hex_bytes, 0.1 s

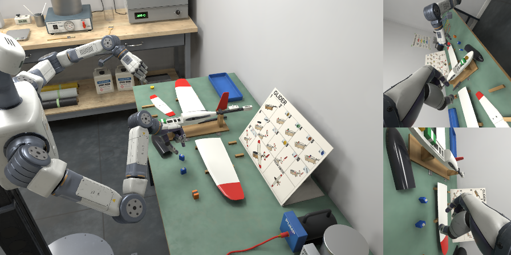R -56 882 982, 49 82 -30, 53 -1 85, 21, tips 15 22 124, 15 72 125, 7 43 74, -10 40 66, -21 39 59. L -235 762 1344, 54 81 21, -45 7 89, 13, tips 15 -28 124, 15 -67 125, 6 -44 74, -10 -40 66, -21 -39 60. Base. Camera 1000, 0 62 78, 100 1 0

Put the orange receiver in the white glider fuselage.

76A77D8B387E8068BEC94800800800800800800800800800800800800800800800800800800800800800DE0800800800800800800800800800800800800800800800800800800
